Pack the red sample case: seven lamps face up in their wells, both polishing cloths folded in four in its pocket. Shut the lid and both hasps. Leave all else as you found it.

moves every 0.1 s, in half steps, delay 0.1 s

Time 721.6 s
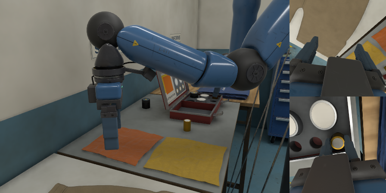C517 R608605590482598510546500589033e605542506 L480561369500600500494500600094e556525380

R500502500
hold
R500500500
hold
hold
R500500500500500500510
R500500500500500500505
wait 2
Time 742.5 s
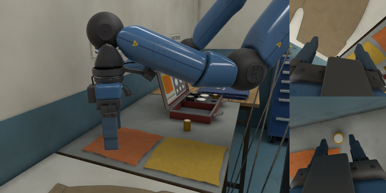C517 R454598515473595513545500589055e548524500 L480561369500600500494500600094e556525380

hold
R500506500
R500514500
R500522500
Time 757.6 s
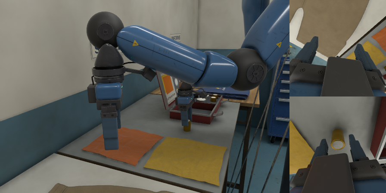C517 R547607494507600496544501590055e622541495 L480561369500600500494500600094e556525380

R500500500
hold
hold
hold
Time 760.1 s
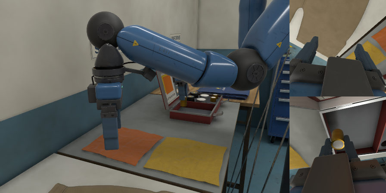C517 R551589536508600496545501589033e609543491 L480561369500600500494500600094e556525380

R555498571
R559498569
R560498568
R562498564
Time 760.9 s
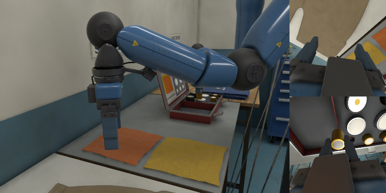C517 R580589560507600496545501589033e606543490 L480561369500600500494500600094e556525380

R577514504
R560520504
R537524503
R517522503
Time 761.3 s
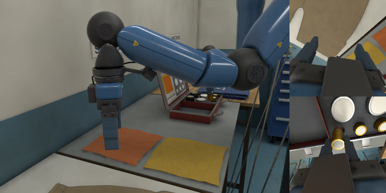C517 R593593561507600496545500589033e605542486 L480561369500600500494500600094e556525380

R506512501
hold
hold
R500500500
R500502500
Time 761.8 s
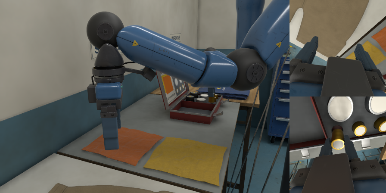C517 R594595561508600496545500589033e605542485 L480561369500600500494500600094e556525380

R500504500
R500508500500498500500
R500510500
R499510498
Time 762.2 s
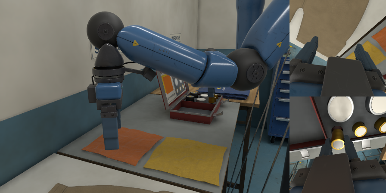C517 R594596561508600496544500590033e605542485 L480561369500600500494500600094e556525380

R500510500
R500510500
R500510500
R502510499
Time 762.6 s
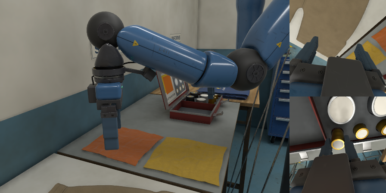C517 R593599561508600496545500590033e605542485 L480561369500600500494500600094e556525380

R502510499
R500510500
R500510500
R500510500
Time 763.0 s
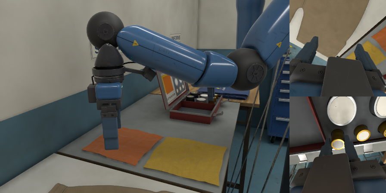C517 R594601561508600496545500590033e605542485 L480561369500600500494500600094e556525380

R500510500
R500510500
R500508500
R500508500
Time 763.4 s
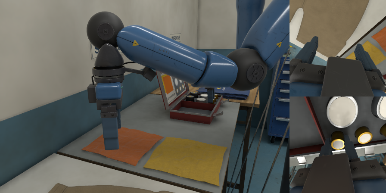C517 R594604561508600496545500590033e605542485 L480561369500600500494500600094e556525380

R500506500
hold
R500500500
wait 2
R500502500500500500510
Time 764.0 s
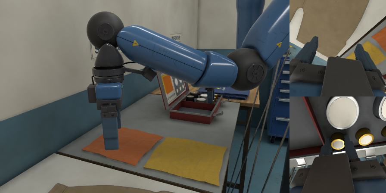C517 R594605561508600496544500590033e605542485 L480561369500600500494500600094e556525380

R500502500500500500505
hold
hold
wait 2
R502498499
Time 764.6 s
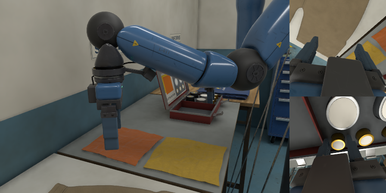C517 R593605561508600496544500590043e605542485 L480561369500600500494500600094e556525380

hold
hold
hold
R500496500
R500484500
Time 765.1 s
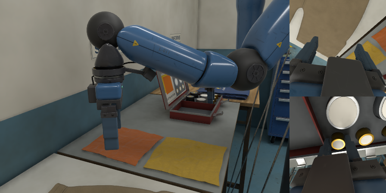C517 R594605561508600496544500590038e605542485 L480561369500600500494500600094e556525380

R500470500
R500458500
R500450500
R500454500
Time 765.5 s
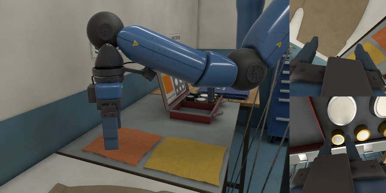C517 R594598561508600496544500590038e605542485 L480561369500600500494500600094e556525380

R501464502
R501482502
R500494500
hold
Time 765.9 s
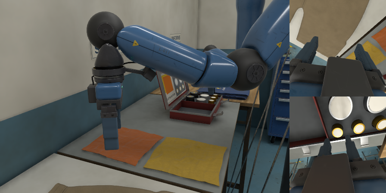C517 R594591561508600496544500590038e605542486 L480561369500600500494500600094e556525380

hold
B500501498
B501503490
B501505480
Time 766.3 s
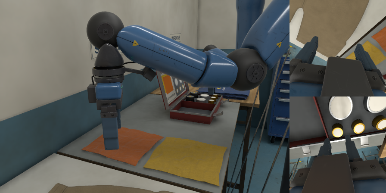C517 R594591561508600496545500589038e606542485 L480561370500600500495500600094e555525380

R500500500 B501505479
hold
B501501498
B500500499
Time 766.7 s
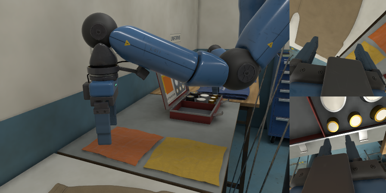C517 R599591561508600496549500587038e607542485 L476561374500600500499500600094e553525382

B500501496
B500501494
B501502493
B501502492
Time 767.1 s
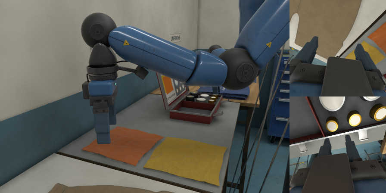C517 R601591561508600496550500587038e608542485 L476561376500600500501500600094e551525382

B500503491
B500503489
B501503488
B501503487
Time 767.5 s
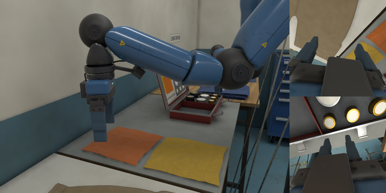C517 R604591560507600496553500585038e609542484 L473561380500600500504500600094e549525383

B501503486
B501504485
B501504485
B501504484
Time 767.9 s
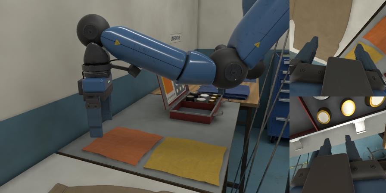C517 R609591559507600495556500583038e610542483 L470561385500600500508500600094e546525385

B501504483
B501505483
B501505483
B501504483
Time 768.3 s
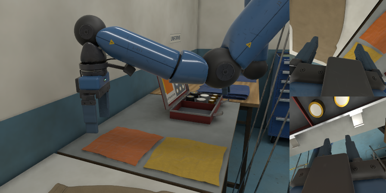C517 R615591558507600495561500580038e612542482 L467561391500600500513500599094e543525388

B501504483
B501504483
B501504483
B501504483
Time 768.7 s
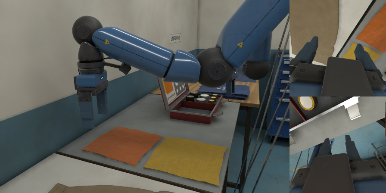C517 R620591557507600495565500576038e614542481 L464561398500600500519500598094e540525390

B501504484
B501504485
B501504486
B501504486
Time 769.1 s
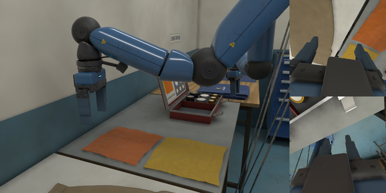C517 R626591555506600494568500573038e615542479 L462561404500600500523500597094e537525393

B501503487
B501503489
B501503490
B500502491
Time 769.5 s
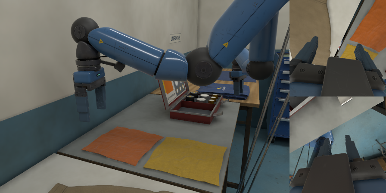C517 R629591554506600494571500570038e616542478 L460561408500600500527500596094e535525394

B500502492
B500502494
B501501496
B500500497
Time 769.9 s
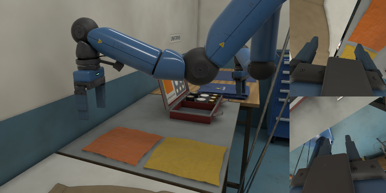C517 R632591553506600494573500569038e617542478 L460561411500600500529500596094e534525396

hold
hold
hold
hold
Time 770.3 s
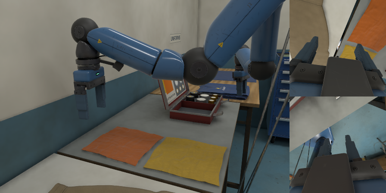C517 R632591553506600494573500569038e617542478 L459561412500600500529500596094e534525396

hold
hold
hold
hold
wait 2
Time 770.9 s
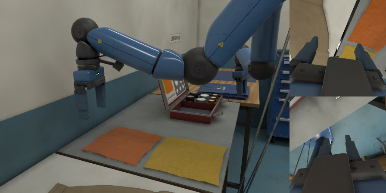C517 R632591553506600494573500569038e617542478 L460561412500600500529500596094e534525396

hold
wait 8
R485498503500496500500 L507502503500504500500
R469496508500492500500 L515508504500508500494
R448494510501488502500 L523514505500514500500
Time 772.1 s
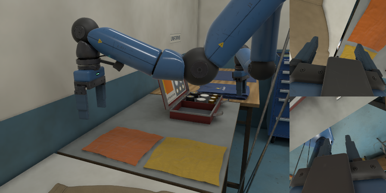C517 R630591553506600494571500570038e618542478 L460561412500600500532500595094e536526396

R431492510501484502503 L530516508500520500489
R418490509501480502500 L537520511500524500500
R413492505501478504505 L541522510500528500494
R410494495501474504500 L544526510500530500500
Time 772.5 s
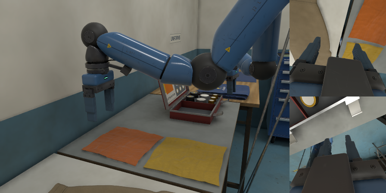C517 R614589556506600496562499579038e620543480 L468565414500600500546500589077e543531395

R412496484501472504504 L546528509500530500495
R418496470501470504500 L547528508500532500500
R423498457501470504500 L549528507500534500496
R424502448501470504500 L548528505500532500500
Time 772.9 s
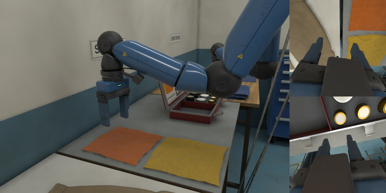C517 R595588551505600498543500590044e622542479 L478571416500600500566500575068e553536394

R427502446501470504500 L543526506500530500497
R429502442501470504500 L541526505500528497500
R431502441501472504503 L541526505500528497496
R431502441499472506500 L540526504500528500500
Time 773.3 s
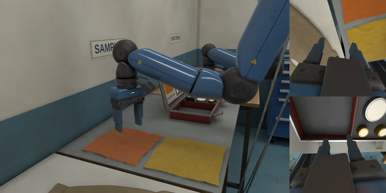C517 R579589539503600500522500598044e627542478 L488577417500600500582500558061e562539393

R433502437499470506500 L538524502500530500500
R436504435500468503500 L541526503500530500500
R440504432500468503500 L540526501500530500495
R447504432500468503500 L542526500500532500500
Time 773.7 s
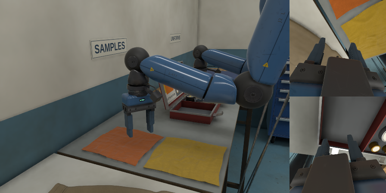C517 R565589526501600501499499600047e629542481 L496583418500600500593500537056e571541390

R454504435498466501500 L542524500500534500500
R462504433498466501500 L543522499500534500500
R471506432498466501500 L540522498500534500497
R477508430498466501500 L540522498500534500500
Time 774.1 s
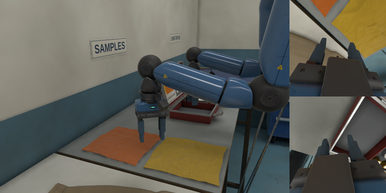C517 R555590511500600501474499596047e629542484 L506588417500600500599500512053e580543387

R481508428498466501503 L541520495500534500500
R487510426497466500500 L541520495502534499500
R489512427497466500500 L539522497502532499500
R491512425500466500500 L537522496500530500500
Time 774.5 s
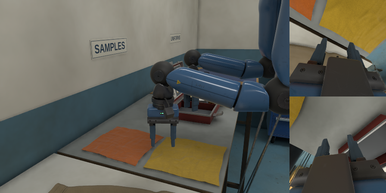C517 R551592495500600500450500586047e630542486 L515593416500600500599500486053e588543384

R491514425500466500500 L534524496500528500497
R491516428498466501500 L532526497500526500500
R491516433498466501500 L528526498500522500500
R494518436498466501500 L522524497500516500500
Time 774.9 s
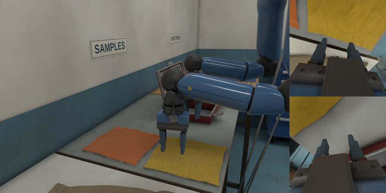C517 R549596479500600501429500570050e627542489 L522599416500600500594500465050e594543381

R495522437497464500500 L518524497500510500500
R496528436499464498500 L513526498500506500500
R498536438500468500500 L513530498500504500500
R498544450498478501500 L509534499
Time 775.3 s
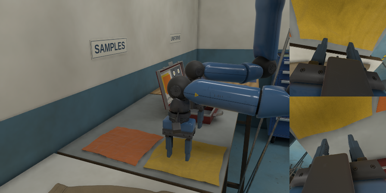C517 R547601465500600500413500549050e623543489 L526605415500600500591500458050e597542379

R500550466498490501500 L506536498
R499542481 L504528499
R498528494 L503518500
R500512500
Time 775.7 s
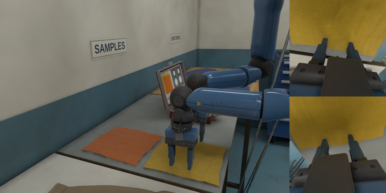C517 R547611458500600500409500542050e621543488 L527612415500600500591500458050e598542379

hold
hold
hold
R500502500 L500502500
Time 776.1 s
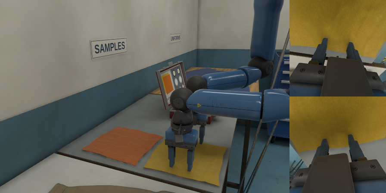C517 R547612459500600500409500542050e621543488 L527612415500600500591500458050e598542379

R500510500 L500510500
R500518500500498500500 L500516500
R500514500 L500514500
R500508500 L500508500
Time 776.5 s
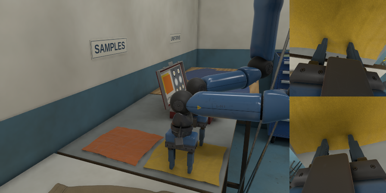C517 R547615459500600500409500542050e620543488 L527615415500600500591500458050e597542379

L500504500
L500504500
R500500500
R500502500500500500494 L500502500500500500493
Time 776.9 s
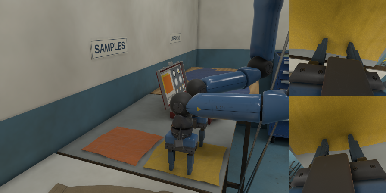C517 R547615459500600500409500542050e620543488 L527616415500600500591500458050e597542379

hold
R500502500500500500493
L500504500500500500504
R500502500
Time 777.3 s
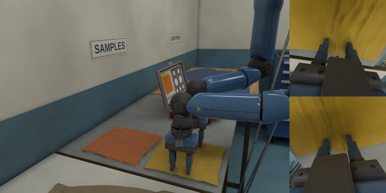C517 R547616459500600500409500542043e620543488 L527616415500600500591500458043e597542379

R500504500
R500504500500500500495 L500504500500500500495
hold
L502506499
hold
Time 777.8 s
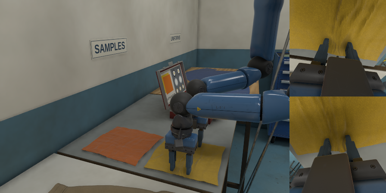C517 R547616458500600500409500542038e620543488 L527616415500600500591500458044e597542379

L502504499
hold
R500504500500500500494 L500504500500500500494
hold
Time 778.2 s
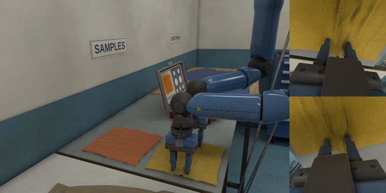C517 R547616458500600500409500542038e620543488 L527616415500600500591500458033e597542379

L500506500
hold
R498504501500500500495 L500506500502500499495
L500504500
